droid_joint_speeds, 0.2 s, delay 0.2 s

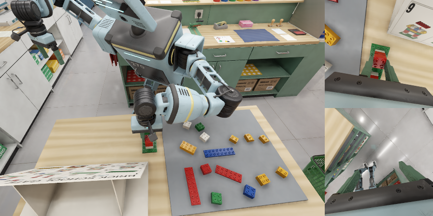R joints 13 133 37 108 131 -87 38, 434 -314 220, 0 0 -100, 0 -100 0, 110. L joints 119 52 -76 105 -88 102 87, 509 277 63, 0 0 -100, 56 -83 0, 31. Torso joints 335. Base. Camera 789 495 625, -60 -33 -73, -49 87 0

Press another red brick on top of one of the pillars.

[-0.01, 0.01, 0.00, -0.01, 0.00, 0.00, 0.00, 0.00, -0.02, 0.00, -0.01, 0.00, -0.02, -0.02, -0.01, 0.99, -0.001, 0.000, 0.000, 0.00]
